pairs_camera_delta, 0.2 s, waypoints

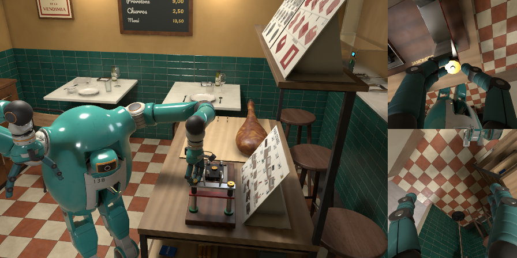R -491 168 980, -1 91 42, 72 -28 63, 126, tips 0 -75 146, 12 74 147, -12 74 147. L 3 198 1241, -1 91 42, -48 36 -80, 21, tips 0 24 143, 12 -13 147, -12 -15 148. Base. Camera 1767, 1 -91 -42

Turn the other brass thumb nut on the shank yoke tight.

R: position x=+0 y=+0 z=-1 index index_x=+0 index_y=+0 index_z=+0 middle middle_x=+0 middle_y=+0 middle_z=+0 | L: position x=-1 y=+2 z=-2 rotation rx=-0.3 ry=+0.1 rz=+0.2 grip=+4 thumb thumb_x=+0 thumb_y=+3 thumb_z=+0 index index_x=+0 index_y=-1 index_z=-1 middle middle_x=+0 middle_y=-1 middle_z=-1 | base forward=+0 left=+0 turn_left=+0.0
